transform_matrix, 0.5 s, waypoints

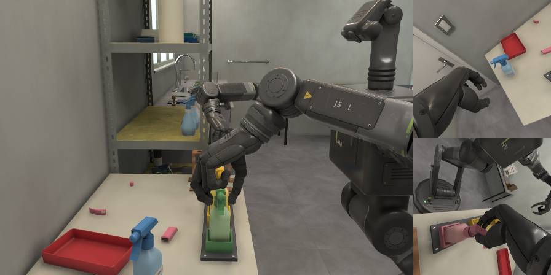R 421 -247 197, 18 19 -97, -69 72 1, 17, tips 15 31 125, 23 61 126, 6 63 126, -10 40 66, -21 39 59. L 428 328 292, 0 0 -100, -100 0 0, 27, tips 15 -26 125, 24 -68 126, 6 -68 125, -10 -41 66, -21 -39 59. Base. Camera 442 915 564, 2 -96 -26, -100 -2 0
right matrix: -0.702 -0.689 0.180 0.421 -0.663 0.725 0.188 -0.247 -0.260 0.012 -0.966 0.197; gripper: 0.017; thumb: 0.015 0.031 0.125; index: 0.023 0.061 0.126; middle: 0.006 0.063 0.126; ring: -0.010 0.040 0.066; little: -0.021 0.039 0.059
left matrix: 0.005 -1.000 0.001 0.428 -1.000 -0.005 0.005 0.328 -0.005 -0.001 -1.000 0.292; gripper: 0.027; thumb: 0.015 -0.026 0.125; index: 0.024 -0.068 0.126; middle: 0.006 -0.068 0.125; ring: -0.010 -0.041 0.066; little: -0.021 -0.039 0.059
base: 0.000 0.000 0.000

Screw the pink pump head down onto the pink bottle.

right matrix: -0.957 -0.140 0.253 0.422 -0.132 0.990 0.046 -0.246 -0.257 0.011 -0.966 0.195; gripper: 0.000; thumb: 0.017 0.047 0.119; index: 0.022 0.054 0.123; middle: 0.006 0.055 0.122; ring: -0.010 0.040 0.060; little: -0.020 0.040 0.055
left matrix: 0.005 -1.000 0.002 0.428 -1.000 -0.005 0.005 0.328 -0.005 -0.002 -1.000 0.292; thumb: 0.015 -0.025 0.125; middle: 0.006 -0.068 0.126
